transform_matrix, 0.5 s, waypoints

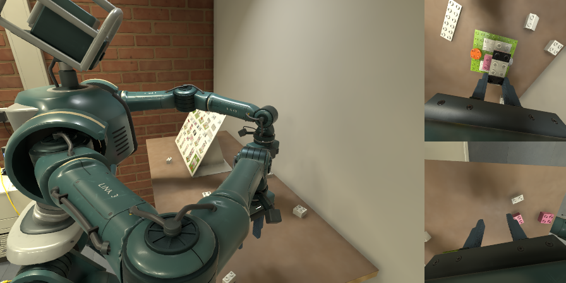R 404 -281 851, 0 0 -100, -96 -27 0, 48. L 559 -52 872, -1 1 -100, 96 28 -1, 30. Base. Camera 191 -659 1287, 28 88 -39, 95 -30 0
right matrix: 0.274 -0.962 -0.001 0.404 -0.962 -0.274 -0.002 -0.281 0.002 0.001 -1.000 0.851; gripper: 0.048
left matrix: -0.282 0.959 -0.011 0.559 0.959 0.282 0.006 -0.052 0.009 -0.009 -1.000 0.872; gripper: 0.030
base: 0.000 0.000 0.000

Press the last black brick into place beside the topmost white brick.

right matrix: 0.273 -0.962 -0.005 0.404 -0.962 -0.273 -0.007 -0.280 0.005 0.007 -1.000 0.851
left matrix: -0.267 0.964 -0.012 0.558 0.964 0.267 0.003 -0.053 0.006 -0.011 -1.000 0.870; gripper: 0.020
base: -0.001 0.000 0.000
